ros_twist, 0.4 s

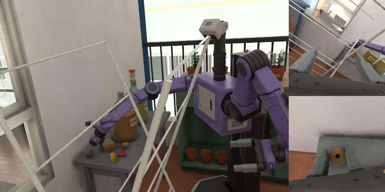R 785 -182 44, 61 -21 -77, -33 -94 0, 41. L 247 470 254, 89 -44 -12, -37 -85 39, 94. Base. Camera 713 1194 780, -20 -93 -32, -97 23 -9

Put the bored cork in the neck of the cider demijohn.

right_twist: {linear: {x: -0.048, y: -0.019, z: 0.174}, angular: {x: 0.00, y: -0.01, z: 0.15}}
right_gripper: {position: 0.031}
left_twist: {linear: {x: 0.000, y: 0.000, z: 0.000}, angular: {x: 0.00, y: 0.00, z: 0.00}}
left_gripper: {position: 0.094}
cmd_vel: {linear: {x: 0.000, y: 0.000}, angular: {z: 0.000}}
